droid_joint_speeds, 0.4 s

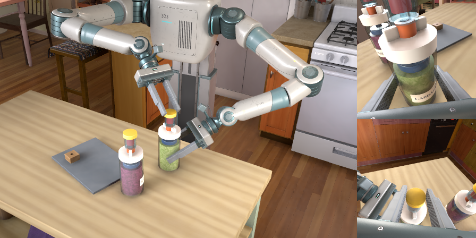R joints 95 15 -97 109 -132 46 60, 626 186 243, 46 65 -60, 82 -58 0, 44. L joints 61 61 -90 114 40 -13 -151, 630 179 64, 57 -67 -47, -76 -65 0, 79. Torso joints 753. Base. Camera 1689 635 887, -80 -31 -51, -38 92 3

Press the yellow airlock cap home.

[-0.02, 0.00, 0.00, 0.01, -0.05, 0.01, 0.01, 0.41, -0.01, 0.00, 0.00, -0.01, 0.00, 0.02, 0.00, 0.08, 0.000, 0.000, 0.000, 0.000]
